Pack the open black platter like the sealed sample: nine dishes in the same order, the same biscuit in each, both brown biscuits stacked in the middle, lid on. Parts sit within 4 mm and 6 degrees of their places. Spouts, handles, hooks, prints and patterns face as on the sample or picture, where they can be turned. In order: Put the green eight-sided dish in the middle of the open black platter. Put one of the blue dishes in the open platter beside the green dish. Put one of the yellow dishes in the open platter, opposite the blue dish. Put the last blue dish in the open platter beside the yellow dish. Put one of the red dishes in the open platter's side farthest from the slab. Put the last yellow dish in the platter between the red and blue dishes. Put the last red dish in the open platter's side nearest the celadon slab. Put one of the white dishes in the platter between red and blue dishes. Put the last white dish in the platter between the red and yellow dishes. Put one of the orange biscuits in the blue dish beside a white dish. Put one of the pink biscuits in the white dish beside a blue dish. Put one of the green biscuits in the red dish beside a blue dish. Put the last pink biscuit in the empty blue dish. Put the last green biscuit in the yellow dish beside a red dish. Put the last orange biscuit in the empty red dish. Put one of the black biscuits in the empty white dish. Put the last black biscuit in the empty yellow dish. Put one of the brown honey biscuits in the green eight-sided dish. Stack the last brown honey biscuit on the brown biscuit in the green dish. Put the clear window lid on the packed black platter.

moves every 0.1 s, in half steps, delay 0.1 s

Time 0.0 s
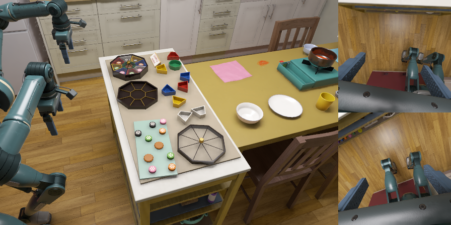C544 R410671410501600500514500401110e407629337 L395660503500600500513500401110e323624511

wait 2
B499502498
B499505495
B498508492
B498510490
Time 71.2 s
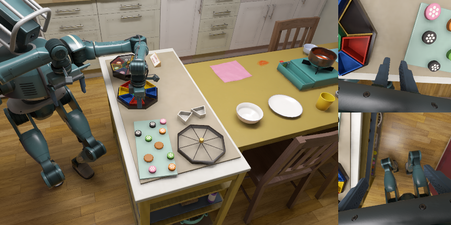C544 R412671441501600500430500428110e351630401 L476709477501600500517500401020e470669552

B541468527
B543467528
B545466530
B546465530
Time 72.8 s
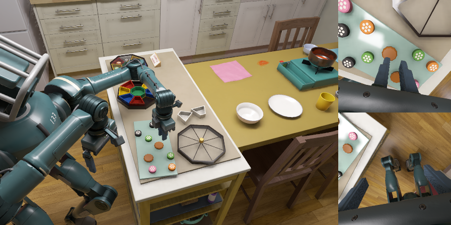C544 R462671370501600500463500407110e422630308 L507709427501600500553500415020e473669493

B544467529
B541468527
B539469526
B536472524
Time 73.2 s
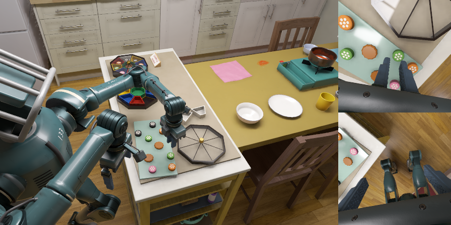C544 R476671357501600500471500404110e442630292 L516709419501600500560500420020e477669481

B534474523
B532475521
B529477519
B526479517
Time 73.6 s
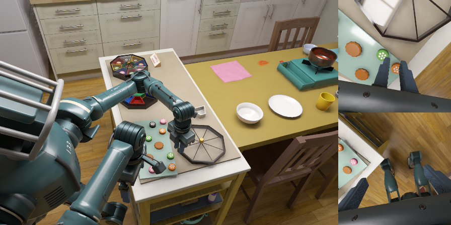C544 R486671350501600500476500403110e454630284 L523709413500600500565500424020e480669474

B523482515
B519485513
B516487511
B513490509
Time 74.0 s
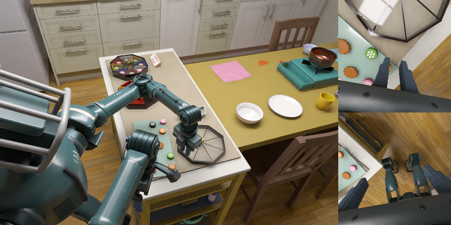C544 R494671344501600500481500402110e466630276 L528709409500600500568500427020e483669467

B510492507
B506495504
hold
hold
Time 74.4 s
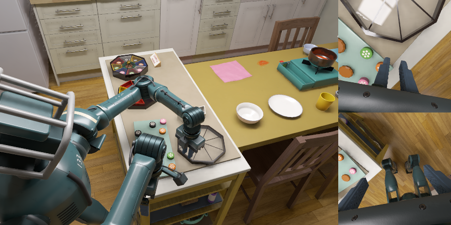C544 R498671342501600500482500402110e472630273 L531709407500600500569500428020e484669465

hold
hold
hold
L500500509
L503500521500498500500
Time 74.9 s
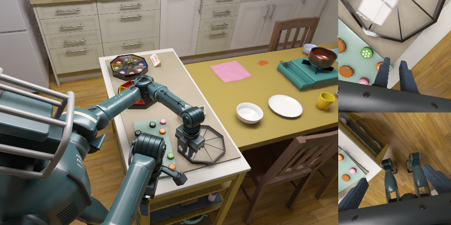C544 R497671342501600500482500402110e472630273 L530709408500600500569500428020e484669465

L505500552500492500500
L509500585500490500500
L510500613500486500500
L512500627500484500500
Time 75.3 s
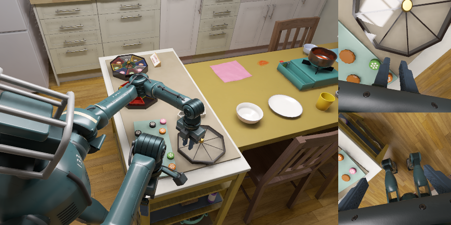C544 R497671342501600500482500402110e472630273 L532709425500600500574500433020e476671472

L512502632500484500500
L510506631502484501500
L511516633502484501500
L510524626500486500500
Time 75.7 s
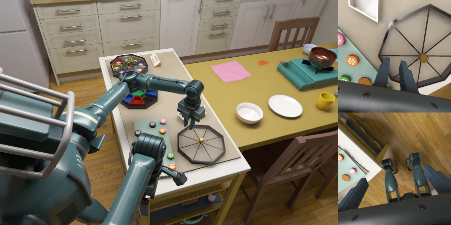C544 R497671342501600500482500402110e472630273 L534710450500600500581500441020e467672476

L509528612500486500500
L509528594503488499500
L507522562503492499500
L504516536
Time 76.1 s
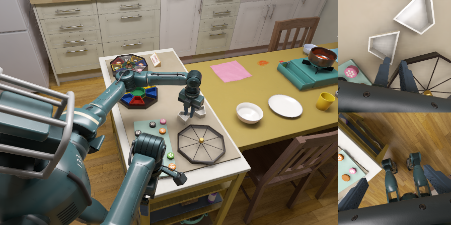C544 R497671342501600500482500402110e472630273 L536716473500600500586500450020e462673479

L501508516
hold
hold
hold
L504508497
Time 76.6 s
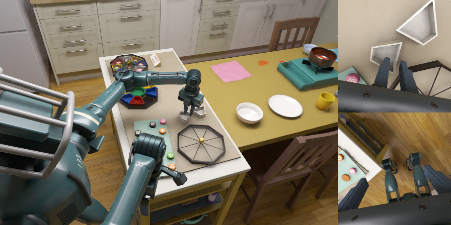C544 R497671342501600500482500402110e472630273 L536717476500600500587500450020e462674479

L506518496
L505524498500498500500
L503524499
L501520498
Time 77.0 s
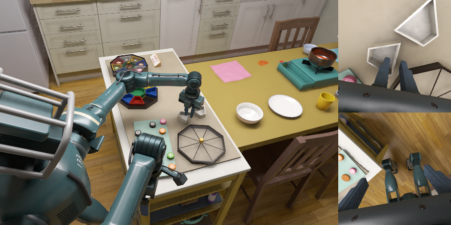C544 R497671342501600500482500402110e472630273 L537720475500600500587500451020e463674479

L501516498
hold
hold
L500500500500500500480
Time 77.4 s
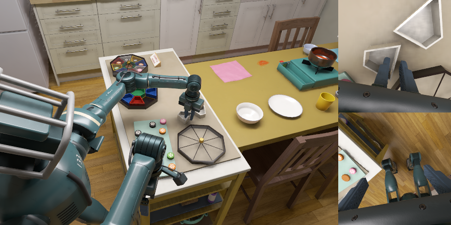C544 R497671342501600500482500402110e472630273 L537724475500600500587500451020e463675479

hold
hold
hold
hold
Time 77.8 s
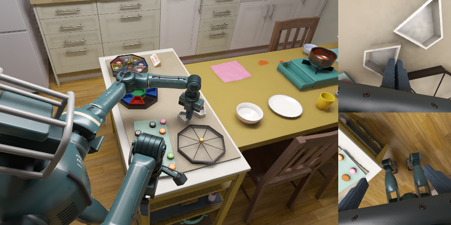C544 R497671342501600500482500402110e472630273 L537724475500600500587500451002e463675479

hold
L500488500
Re500500500 L500472500e500488500
L500456500
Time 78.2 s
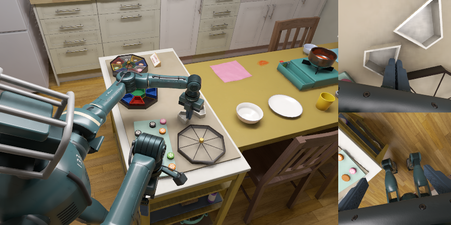C544 R497671342501600500482500402110e472630273 L537723475500600500587500451002e463675479

L500446500
L494448504500502500500
L482458509
L455474527500506500500
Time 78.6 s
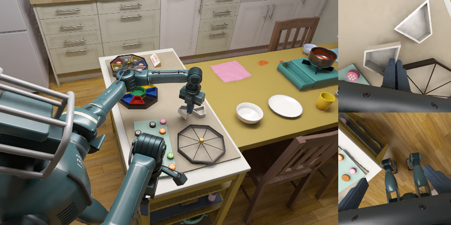C544 R497671342501600500482500402110e472630273 L537712475500600500587500450002e463672478

L427488542500510500500
L403496554500512500500
L391500561500512500500
L387502564499514502500
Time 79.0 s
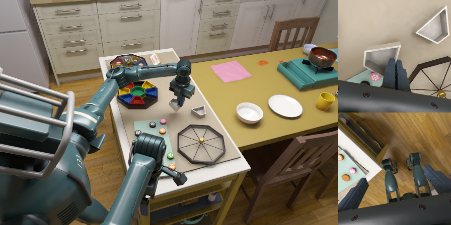C544 R497671342501600500482500402110e472630273 L523709483501600500583500445002e450673483

L392504560499514502500e402514507
L401508553499512502500e413516499
L413510548500510500500e420506495
L434512538502508501500e440494494
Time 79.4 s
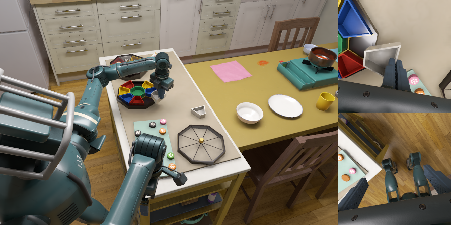C544 R497671342501600500482500402110e472630273 L497710497501600500577499436002e423675485

L453514526502506501500e458492495
L471512517
L485506508500502500500
L496502504
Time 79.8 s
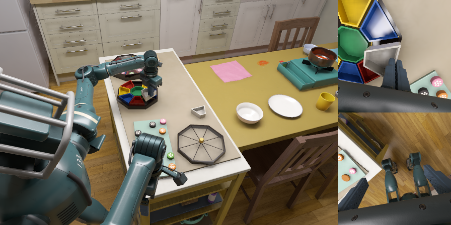C544 R497671342501600500482500402110e472630273 L488713502501600500575500433002e417675484

hold
hold
hold
L501504498
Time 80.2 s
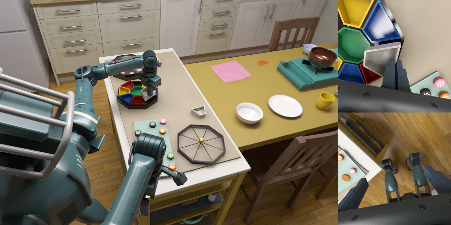C544 R497671342501600500482500402110e472630273 L487713503501600500574500433002e416675484

L502510496
L501514498
L501518498
L501522498
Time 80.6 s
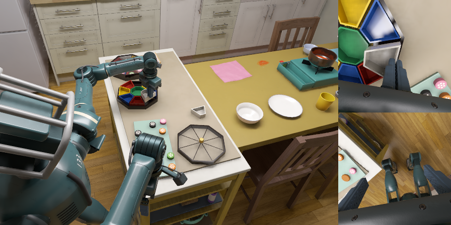C544 R497671342501600500482500402110e472630273 L488715502501600500574500433002e416675483

L500522500
L500520500
L503516499
L503514499
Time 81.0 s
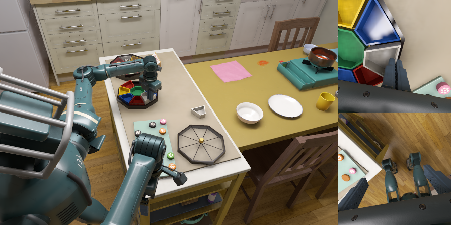C544 R497671342501600500482500402110e472630273 L488720502501600500574500433002e416675483

L500512500
L500508500
L499506502
hold
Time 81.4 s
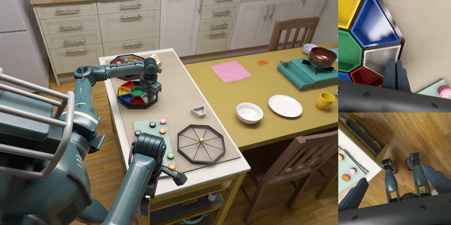C544 R497671342501600500482500402110e472630273 L488722502501600500574500433002e415675483

hold
L498500499
hold
L500500500499500502518
hold
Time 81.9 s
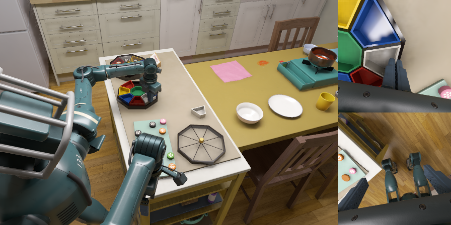C544 R497671342501600500482500402110e472630273 L488722502501600500574500433002e415675483

L500500500500500500500
hold
hold
hold
